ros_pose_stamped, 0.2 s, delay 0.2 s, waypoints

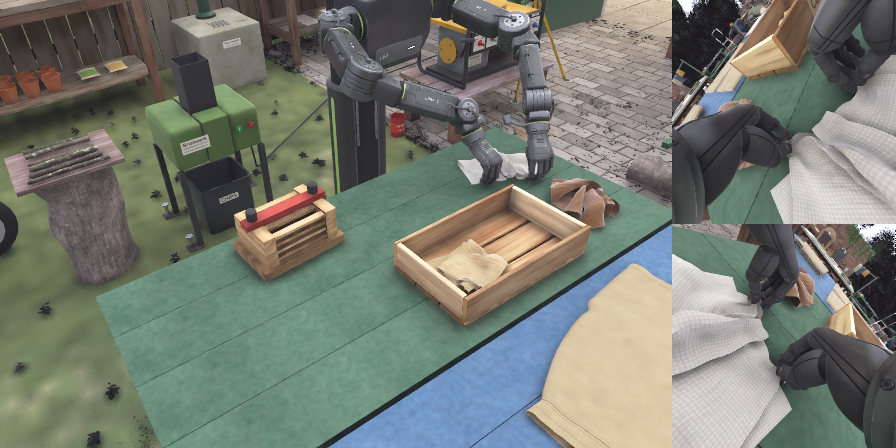R 604 -87 12, 1 -1 -100, 99 11 0, 0, tips 13 42 101, 19 46 105, 3 42 104, -11 39 103, -23 41 92. L 670 15 12, 0 0 -100, -80 61 0, 0, tips 12 -41 101, 19 -48 105, 2 -45 104, -11 -42 102, -23 -43 92. Base. Camera 1434 -1149 858, -67 44 -60, 59 81 -6
right_pose: {position: {x: 0.6041, y: -0.0867, z: 0.0122}, orientation: {x: 0.666, y: 0.746, z: -0.001, w: 0.005}}
right_gripper: {position: 0.0000}
right_thumb: {thumb_x: 0.0132, thumb_y: 0.0422, thumb_z: 0.1009}
right_index: {index_x: 0.0185, index_y: 0.0463, index_z: 0.1053}
right_middle: {middle_x: 0.0034, middle_y: 0.0420, middle_z: 0.1037}
right_ring: {ring_x: -0.0105, ring_y: 0.0392, ring_z: 0.1025}
right_little: {little_x: -0.0229, little_y: 0.0410, little_z: 0.0919}
left_pose: {position: {x: 0.6697, y: 0.0150, z: 0.0118}, orientation: {x: 0.444, y: -0.896, z: -0.001, w: 0.001}}
left_gripper: {position: 0.0000}
left_thumb: {thumb_x: 0.0125, thumb_y: -0.0405, thumb_z: 0.1009}
left_index: {index_x: 0.0186, index_y: -0.0484, index_z: 0.1050}
left_middle: {middle_x: 0.0024, middle_y: -0.0446, middle_z: 0.1041}
left_ring: {ring_x: -0.0109, ring_y: -0.0415, ring_z: 0.1017}
left_little: {little_x: -0.0231, little_y: -0.0427, little_z: 0.0922}
base: {forward: 0.0000, left: 0.0000, turn_left: 0.000}

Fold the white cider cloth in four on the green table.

right_pose: {position: {x: 0.6057, y: -0.0879, z: 0.0182}, orientation: {x: 0.666, y: 0.746, z: -0.003, w: 0.005}}
right_thumb: {thumb_x: 0.0220, thumb_y: 0.0801, thumb_z: 0.0645}
right_index: {index_x: 0.0154, index_y: 0.0145, index_z: 0.0854}
right_middle: {middle_x: 0.0044, middle_y: 0.0294, middle_z: 0.0960}
right_ring: {ring_x: -0.0105, ring_y: 0.0389, ring_z: 0.1025}
right_little: {little_x: -0.0227, little_y: 0.0413, little_z: 0.0919}
left_pose: {position: {x: 0.6685, y: 0.0220, z: 0.0168}, orientation: {x: 0.443, y: -0.896, z: -0.002, w: 0.002}}
left_thumb: {thumb_x: 0.0220, thumb_y: -0.0790, thumb_z: 0.0649}
left_index: {index_x: 0.0162, index_y: -0.0181, index_z: 0.0868}
left_middle: {middle_x: 0.0046, middle_y: -0.0306, middle_z: 0.0960}
left_ring: {ring_x: -0.0109, ring_y: -0.0414, ring_z: 0.1017}
base: {forward: -0.0003, left: 0.0005, turn_left: 0.000}
